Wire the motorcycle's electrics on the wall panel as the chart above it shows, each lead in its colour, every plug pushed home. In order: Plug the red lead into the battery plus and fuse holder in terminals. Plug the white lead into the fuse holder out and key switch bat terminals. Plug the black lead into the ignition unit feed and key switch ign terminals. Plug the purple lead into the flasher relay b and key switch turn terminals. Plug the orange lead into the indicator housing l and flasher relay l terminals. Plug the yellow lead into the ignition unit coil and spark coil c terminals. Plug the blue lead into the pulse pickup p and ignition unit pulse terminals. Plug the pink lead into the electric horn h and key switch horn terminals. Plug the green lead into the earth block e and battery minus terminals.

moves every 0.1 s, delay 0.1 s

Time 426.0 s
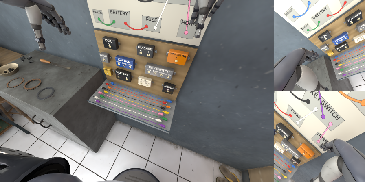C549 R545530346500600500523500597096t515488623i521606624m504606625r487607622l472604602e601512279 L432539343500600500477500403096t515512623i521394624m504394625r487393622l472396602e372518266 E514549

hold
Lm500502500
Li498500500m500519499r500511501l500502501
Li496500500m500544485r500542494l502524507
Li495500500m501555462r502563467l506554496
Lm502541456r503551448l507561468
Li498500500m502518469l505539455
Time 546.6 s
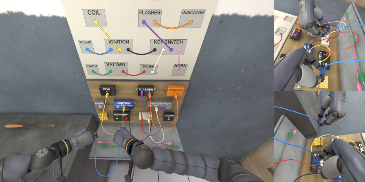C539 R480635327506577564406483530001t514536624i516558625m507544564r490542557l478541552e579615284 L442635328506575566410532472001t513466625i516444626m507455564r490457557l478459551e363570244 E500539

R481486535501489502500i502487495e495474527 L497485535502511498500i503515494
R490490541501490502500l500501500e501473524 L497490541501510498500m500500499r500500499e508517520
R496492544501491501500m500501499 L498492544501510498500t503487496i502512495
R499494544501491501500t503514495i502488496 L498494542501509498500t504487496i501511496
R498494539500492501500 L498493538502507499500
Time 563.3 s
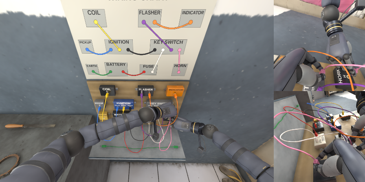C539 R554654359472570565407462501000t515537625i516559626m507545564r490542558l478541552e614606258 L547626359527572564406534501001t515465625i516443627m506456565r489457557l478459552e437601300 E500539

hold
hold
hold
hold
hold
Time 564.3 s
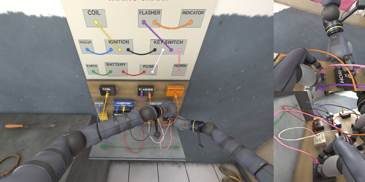C539 R554654361472572563407462502000t515537625i516559626m507545564r490542558l478541552e613606260 L548625361525573564406534498001t515465625i516443627m506456565r489457557l478459552e439601300 E500539

R500500506 L499500508i501512496
R500500506 L497501509t500487496i502513495
R500501506 Lt500486496i502515495m500500499r500500499l500499500
Rt500511497i502489497m500499501 Lt499484495i502516495l500499499
Rt500512496i502488496m500499500 L498503508t499483494i502517494m500499498
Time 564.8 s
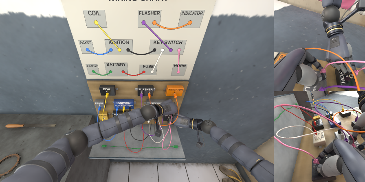C538 R554654364472573563407462502000t516537625i516559626m507545564r490542558l478541552e612606264 L548625363524573564406534496000t517465625i517443627m507456564r489457557l478459552e441600301 E500539

Rt500513496i502486496m500500499r499500499 Lt499482494i503519493
Rt500515495i502485495l500500499
Rt500516494i502484494r500501499 Lr500499499
Rt500517494i502483494m500500499r500501499
Ri502482494
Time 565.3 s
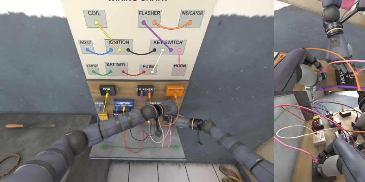C538 R554654364472573563407462502000t516537625i516559626m507545564r490543557l478541551e612606264 L548625363524573564406534496000t518464625i518443627m506455563r490457556l478458551e441600301 E500539

L498502507
L498502503
Ri503482493 L498502498
L499502495
L500501493t501484495i501517494
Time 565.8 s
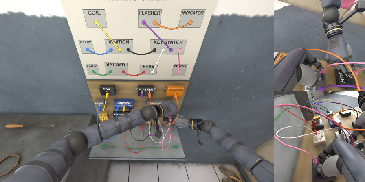C539 R554654364472573562407462502000t516537625i516558627m507545563r490543556l478541551e612606263 L548625362523573564406534495000t515464625i518443627m506455563r490457556l478458551e440601300 E500539

R501500501500501500500 L500500494t501488497i500513496
Lt502490497i500511496m500501501r500501501
R501500501 Lt502489497l501500501
Rt500513496i502487496 Li502512496m500501502
Rt500514495i502485495 Lr500500501
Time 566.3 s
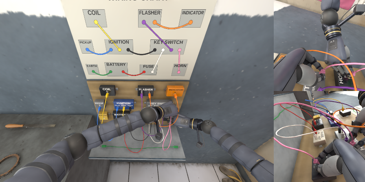C539 R554654364472573562408462503000t515537625i516559626m507545563r490543556l478541551e612606263 L548625360523573564406534495001t514465625i516443627m507456564r490458557l478458551e440603299 E500539

Rt500516494i502484494
Rt500518493i502482493 L500500501
L499500503499499500500
Ri503483494 L498500504499498500500
L499500504499498500500
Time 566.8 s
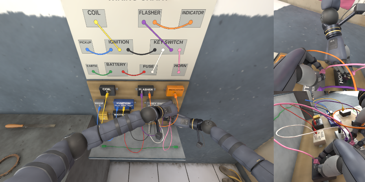C539 R554654364472573562408462503000t514537625i516558626m507545563r490543556l478541551e612606263 L547625360523574564406534494000t514465625i517443627m507456565r490457558l478458552e440603299 E500539

R500500501 L500500503
L500500505
L500500507
L499500507
Rt502515495i503485495 L498500507t501487496i501513496
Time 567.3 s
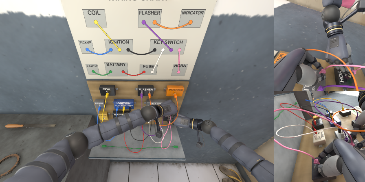C538 R554654364472573563407462503000t514538625i516559626m507545563r490543556l478541551e612606263 L548625362522574563406534493000t516465625i517443627m507456565r490457558l478458552e441602300 E500539

Rt501511497i502489497 L498501507t500485495i501515495m500499499r500500499
Rt501509497i501490497m500500501 Lt500484495i501516495
Rr500499501l501500501 Lt500483495i502518494m500499498l500500499
Rm500500502 Lt500481494i503519493r500499499
R499501502 Li504520492
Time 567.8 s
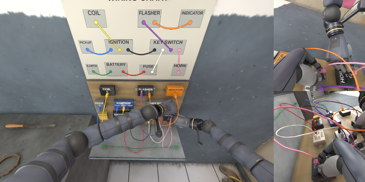C538 R554654364472573563408462503000t514537625i516559627m507545564r490543557l478541552e612606264 L548625363523574563406534493001t516465626i516444627m507455563r490457557l478458551e441601300 E500539

Lt501480493
hold
Rt501511497
Rt501512496i502488496 L500501503
Rt501514496i502487496m500500499
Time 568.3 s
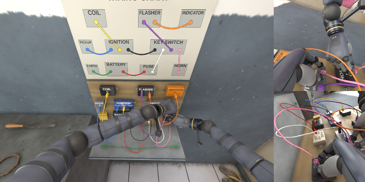C539 R554654364472573563407462503000t514537625i516559627m507545565r490542557l478541552e612606263 L547625363522574563406534493000t511463625i524446626m507455563r490457556l478458551e441601300 E500539

Rt501515495i502485495r500501499l500500499
R501500501t502517494i503484494m500500498 L501500501
Rt501518494i503482494
Rr500500499
R500501501t501514496i502487496
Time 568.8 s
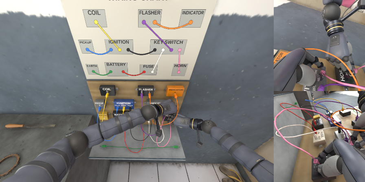C539 R554654364472573563407462503000t514537625i516559627m507545563r490543556l478541551e612606263 L547625363522574563406534493000t509463624i524447626m507455563r490457556l478458551e441601300 E500539

Rt501514495i502485495
Rt502516494i503484494 L499500501t506486496i494512495r500500499
Rt502517494i503482493 Lt507488497i494511496
L499501502t507487496i496513495
Rt502513495i502486495 Lt508484495i500516494
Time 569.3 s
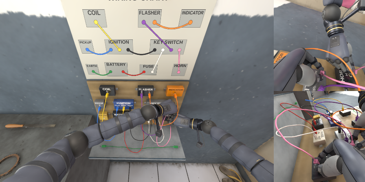C538 R554654364472573563408462503000t514538625i516559626m507545563r490543556l478541551e612606263 L548625363523574563406534493000t508464625i518444627m507455563r490457556l478458551e441601300 E500539

Rt501509497i501491497 Lt508481495i502517494
Rm500500501r500500501 Lt508479494i503518493
Rl501500501 Lt508479494i503518493
Rm500500502
hold
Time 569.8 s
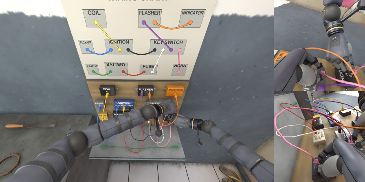C539 R554654364472573563407462503000t514537625i516559626m507545564r490543557l478541551e612606263 L547625363522574563406534493000t508464625i520446627m507455563r490457556l478458551e441601300 E500539

hold
hold
L498501504
R500501502t502512496i501487496r500499501l500500501 L498501505t509475491i502523490
R501501506t502517494i502483494 L497501509t511466485i505532483m500500501r500500501
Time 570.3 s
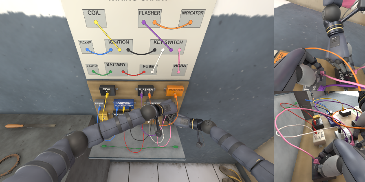C538 R554654364472573563407462503000t514537625i516559626m507545565r490543557l479541552e612606264 L547625363523574563406534493000t508464625i518445626m507455563r490457556l478458551e441601300 E500539

R502502509t503518494i503482494m500500499r500500499l500500499 L496502512t511465484i505534482
R502503513t503521492i504479492 L496503515t512465484
R502503515t502523491i504475490m500500498 L496505518m500500499r500500499
R502503516t502526489i504472487 L496505519
R503503517t501528487i503469485 L496504517t519482494i503513492
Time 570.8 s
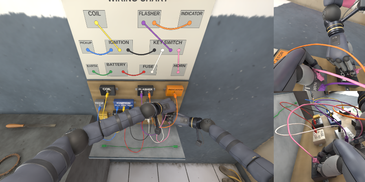C538 R555655367472573562408462502000t517539624i519559627m507545563r490542556l478541551e610607267 L547625367523574563406534493000t499449618i519464619m506454563r490457556l478458551e441599303 E500539

R503504517t502531485i504466482 L499506516t513489498i501502499m500501501
R504503515i506466483 L495506514t509492498r500500501l501500501
L493506513t510490497i500501500m500503501
Lt509489495i501505496
Lt508489495i502508495
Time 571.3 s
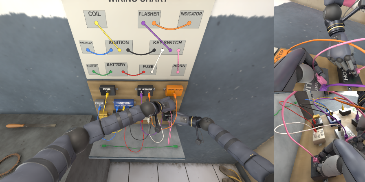C538 R554655369471573562408462502000t517540624i517560627m507545563r490542556l478541551e609607270 L547625369523574564406535494000t509441617i520469617m506452563r490457557l479458552e442598304 E500539

Lt508488494i502508494
Lt509487494i502509494m500502500r500500499l500500499
Li502509493
hold
hold
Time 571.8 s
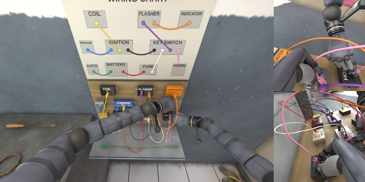C538 R554655369471573562408462502000t518540624i517560627m507545563r490542556l478541551e609607270 L547625369523574564406535494000t509441617i521470616m506452563r490457556l478458551e442598304 E500539

hold
Li502508494
hold
hold
L498502506
L501499499
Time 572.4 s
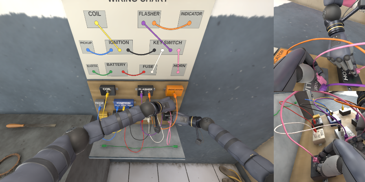C538 R554655369471573562408462502000t518540624i517560627m507545563r490542556l478541551e609607270 L547625369523573564406535494000t509441617i521470616m506452563r490457556l478458551e442598304 E500539

L502498495
R503503513 L501498493
L500499491
R503503512 L501498489
L501497486
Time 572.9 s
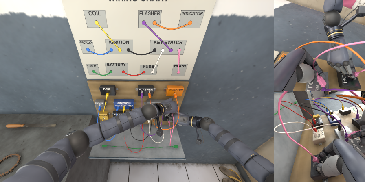C538 R555655369471573562408462502000t518540624i517560627m507545563r490542556l478541551e609606269 L548623363522574564406534493000t508443618i521471615m506452563r490457556l478458551e442601302 E500539

L501496485t509492497i500501500
R504503512 L501498487t508499501i498493504r499499499
L501499492t508500501i498492504
L501501498
Li500498501
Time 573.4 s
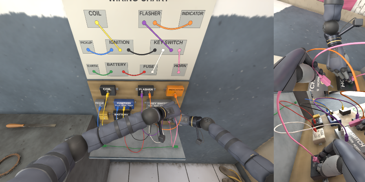C538 R555655369471573562408462502000t518540624i517560627m507545563r490542556l478541551e610607269 L549621355522574564406534493000t506445619i519465619m506452563r490456556l478458551e441604299 E500539

L501503503
Li500499500
Lt509493498i500502499m500502499
Lt510490497i501505497r500501500
R503503512 L501502505t510488495i502507495
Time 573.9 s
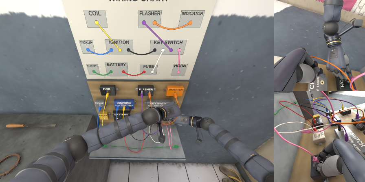C538 R555655369471573562408462502000t518540624i517560627m507545563r490542556l478541551e610607269 L549621355522574564406534493000t507446619i519467618m506453563r490456556l478458551e441605299 E500539

L500503506t510485493i502508494
L500504507t511482491i502508494
Lt511482491i502507495
L501503505
hold
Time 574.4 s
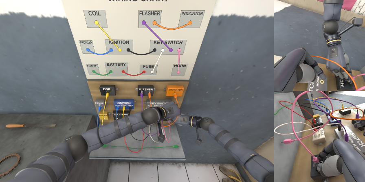C538 R555655369471573562408462502000t518540624i517560627m507545563r490542556l478541551e609607269 L549621356522574564406534493000t508444618i521472614m506453563r490457556l478458551e441604299 E500539

hold
Lt510484492i501505496
hold
hold
Li501505497
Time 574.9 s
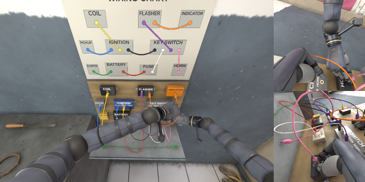C538 R555655369471573562408462502000t518540624i517560627m507545563r490542556l478541551e609607269 L549621356522574564406534493000t508443618i521473614m506453563r490457556l478458551e441604299 E500539

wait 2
Li501507495
Lt509485493i502507494
hold
Lt510484492
Li501504497
hold
R502502509 L500502502t510486493i500501499m500502500l500500501
R500501502 L499502497t507501500i498488506m500503504r500501502l500500503
R499500496 L499501488t507520505i496475510m500504509r500502506l501502507
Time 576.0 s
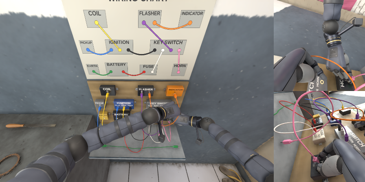C538 R555655368471573562408462502000t518540624i517560627m507545563r490542556l478541551e610606268 L549621356522574564406534493000t508443618i521473614m506452563r490457556l478458551e441604299 E500539

R499500492 L498500478t506526506i494465511m500503508r501503507l501502505
R500499487t503528487i506468485r499501499 L498497469t506525506i496468510r500501507
R500499483t504529486i506467484 L498496463i496475507m500500504l500500502
R500499478t506531485i507465483 L497495461m500500502r500500502e494512489
R501498476 L493496462m500500502r500500502l500500502
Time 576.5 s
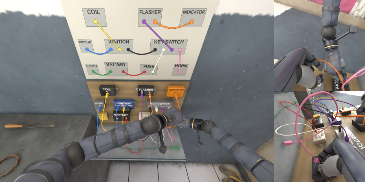C539 R555655363473573563407462504000t515540624i515560627m507545563r490543556l478541551e613605261 L548621342522574563406534493005t513467624i516439625m506456572r490460565l478460557e439610291 E500539

R501499474t503525489i505471487 L486499467m500500501r500500501
R501499468t501516494i503480492m499501499l500501499 L475502472
R501498461t501515494i503481493 L465503475
R502496455 L459503475l501501501
R502494453t501517494i504480493 L456503476
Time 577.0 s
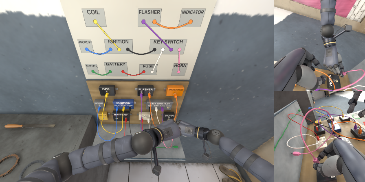C539 R555654347473573563407462504000t517539624i515560627m506545562r489543556l478542550e620601249 L538620325522574564406534493009t515470624i515436625m506456574r490460566l478460559e428616284 E500539

R501491455501500500500m500500501l501500501 L455504478
R499485463503501500500t501521492i504477491 L455507483
R496474473505502500500t502524490i503474489 L453509490
R494464481507503500500t502526488i499471486 L452510494
R492458487509503501500t508528487i497469484 L451512496
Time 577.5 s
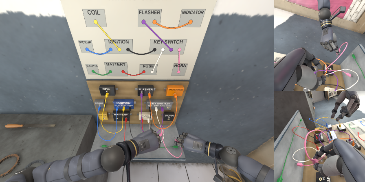C539 R556646326474570566407462504000t514540624i525558627m506546563r489543556l478542551e629591233 L514623315522574564406534493009t515470624i515436625m506456574r490460566l479461560e404615272 E500539

R491456491510503501500t511531485i505466483 L452512498
R491455494510504500500i505467483 L454512498
R491455500509504500500 L457511499
R492455507509503501500t503532484i507468484 L460510499
R492455513509503501500t499529486i506470486 L462509499
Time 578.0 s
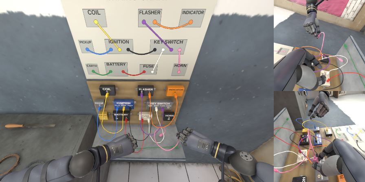C539 R551622323478558578408461503000t522539625i516559626m506546563r489543556l478542551e633580227 L489629313522574564406534493009t515470624i515436625m506456574r490460566l479461560e380601257 E500539

R492455516508503500500t495521491i504477491m500500499 L464509499
R492456517508503500500t494514494i503483494 L465509499
R492457517508503501500 L465508500
R492457517508503501500t496516493i501480492 L466508499
R493458517508503500500t499516494i502482493 L467508499
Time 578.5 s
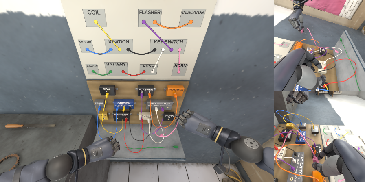C539 R547598331482546587408460502000t519539624i516560627m506546562r489543556l478542551e636570236 L470634313522574564406534493009t515470624i515436625m506456574r490460566l479461560e368586245 E500539

R493458516507503500500e499495518 L468508499
R492457516507503500500i503483494m500500501e498504517 L468508499
R492457515507502501500e497501519 L468508499
R495458510506502501500e499495514 L471507499
R500460504505502500500 L476506500
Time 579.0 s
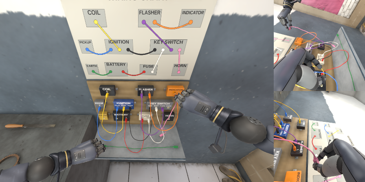C539 R544575339487534593409459502000t518538624i515559626m506545563r489543556l478542551e636567246 L452638312522574563406534493009t515470624i515436625m506456574r490460566l479461560e363575236 E500539

R503464496 L481505500
R506466492 L485504500
R507467490 L487503500
R507468490 L487503500
R506468491 L487504500
